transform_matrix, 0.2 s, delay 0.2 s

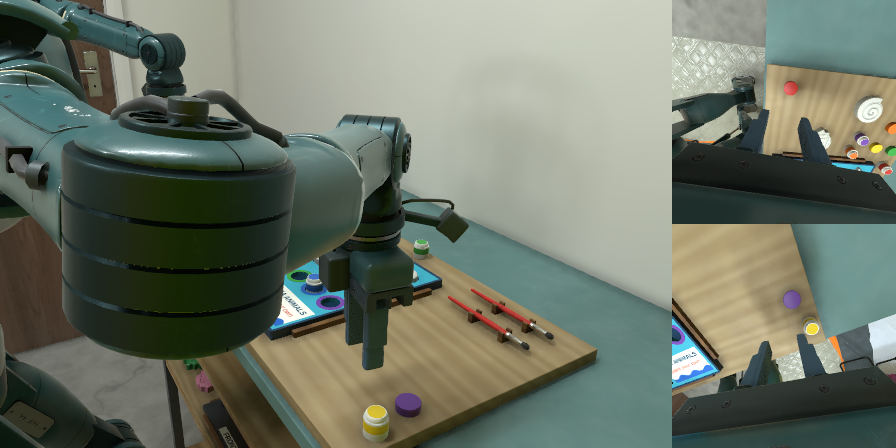R 319 -365 96, 0 1 -100, -27 -96 -1, 36. L 356 249 135, 0 0 -100, 98 -21 0, 41. Base. Camera 3 -742 431, 55 75 -38, 81 -59 1
right matrix: 0.963 -0.271 0.004 0.319 -0.271 -0.963 0.005 -0.365 0.002 -0.006 -1.000 0.096; gripper: 0.036
left matrix: 0.213 0.977 0.002 0.356 0.977 -0.213 0.001 0.249 0.002 0.002 -1.000 0.135; gripper: 0.041
base: 0.000 0.000 0.000

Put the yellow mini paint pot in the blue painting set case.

right matrix: 0.964 -0.267 0.000 0.302 -0.267 -0.964 -0.002 -0.406 0.001 0.002 -1.000 0.077
left matrix: 0.213 0.977 0.002 0.356 0.977 -0.213 0.002 0.249 0.003 0.002 -1.000 0.135
